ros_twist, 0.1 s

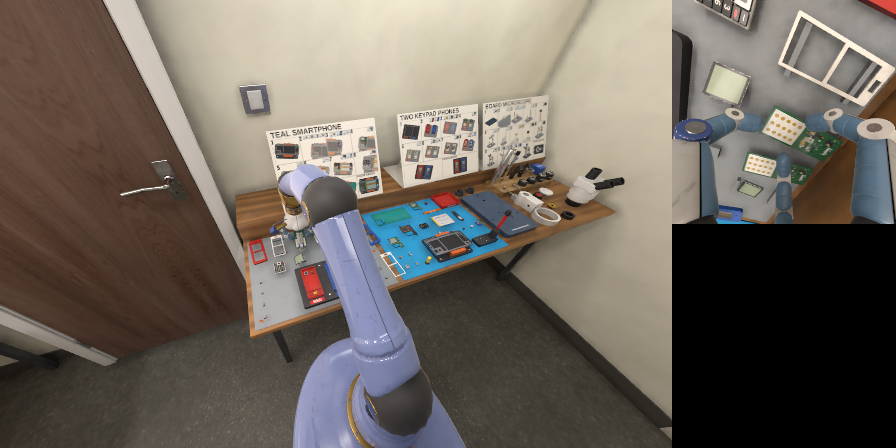R 601 67 19, -1 -1 -100, 100 -8 -1, 52, tips 0 -34 135, 30 17 135, -30 17 135. Base. Camera 18 124 648, 68 -23 -69, -32 -95 0

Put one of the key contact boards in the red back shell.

twist: {linear: {x: -0.009, y: 0.002, z: -0.019}, angular: {x: 0.00, y: 0.00, z: 0.00}}
gripper: {position: 0.052}
thumb: {thumb_x: 0.000, thumb_y: 0.000, thumb_z: 0.000}
index: {index_x: 0.000, index_y: 0.000, index_z: 0.000}
middle: {middle_x: 0.000, middle_y: 0.000, middle_z: 0.000}
cmd_vel: {linear: {x: 0.000, y: 0.000}, angular: {z: 0.00}}
